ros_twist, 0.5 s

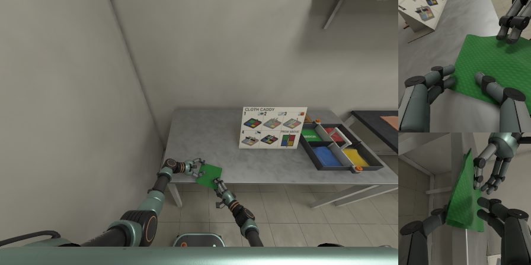R 428 -95 800, 81 53 -26, 31 0 95, 42, tips 0 -30 146, 12 29 147, -12 29 147. L 520 -27 826, 26 -80 -54, -90 1 -44, 32, tips 0 25 146, 12 -24 147, -12 -24 146. Base. Head 0 49. Camera 131 0 1610, 66 0 -75, 0 -100 0

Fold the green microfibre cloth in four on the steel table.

right_twist: {linear: {x: -0.001, y: 0.000, z: 0.027}, angular: {x: 0.00, y: 0.00, z: 0.00}}
right_gripper: {position: 0.042}
right_thumb: {thumb_x: 0.000, thumb_y: 0.000, thumb_z: 0.000}
right_index: {index_x: 0.000, index_y: 0.000, index_z: 0.000}
right_middle: {middle_x: 0.000, middle_y: 0.000, middle_z: 0.000}
left_twist: {linear: {x: -0.001, y: 0.000, z: 0.000}, angular: {x: 0.00, y: 0.00, z: 0.00}}
left_gripper: {position: 0.036}
left_thumb: {thumb_x: 0.000, thumb_y: 0.000, thumb_z: 0.000}
left_index: {index_x: 0.000, index_y: 0.000, index_z: 0.000}
left_middle: {middle_x: 0.000, middle_y: 0.000, middle_z: 0.000}
cmd_vel: {linear: {x: 0.000, y: 0.000}, angular: {z: 0.000}}
head: {pan: 0.00, tilt: 0.00}
